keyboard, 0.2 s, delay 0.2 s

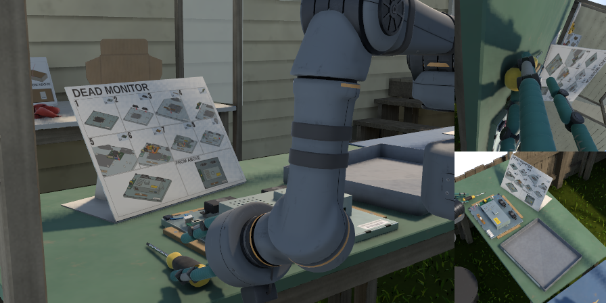R -52 326 785, -48 43 77, -85 -45 -27, 52. Base. Camera 362, 0 20 98, 100 0 0

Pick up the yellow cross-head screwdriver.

> a1 f1 w1
